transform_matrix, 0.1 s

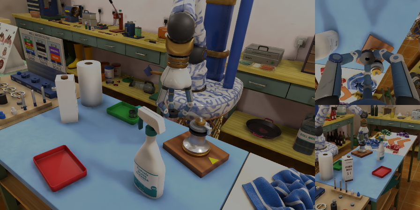R 479 141 160, 0 1 -100, -95 32 0, 31, tips 0 -24 145, 20 12 146, -20 12 145. Base. Camera 1020 428 502, -75 -48 -47, -56 82 6
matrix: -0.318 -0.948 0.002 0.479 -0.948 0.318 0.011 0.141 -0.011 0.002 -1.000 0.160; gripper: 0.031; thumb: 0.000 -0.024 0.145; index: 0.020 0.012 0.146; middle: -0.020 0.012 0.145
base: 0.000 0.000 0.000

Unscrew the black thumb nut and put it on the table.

matrix: -0.701 -0.713 0.006 0.505 -0.713 0.701 0.009 0.100 -0.011 0.002 -1.000 0.137; gripper: 0.016; thumb: 0.000 0.007 0.127; index: -0.019 -0.010 0.115; middle: 0.017 -0.010 0.116
